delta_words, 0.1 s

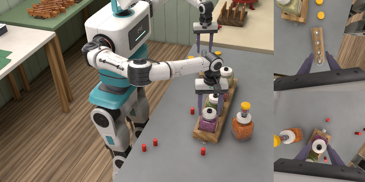R 241 972 1094, 0 100 0, -100 0 8, 68. L 310 992 1650, 0 100 0, -100 0 8, 54. Base. Camera 1096, -5 61 79, 100 8 0

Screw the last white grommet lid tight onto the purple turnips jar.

R up 1 ccw 26 L right 0 B500500500
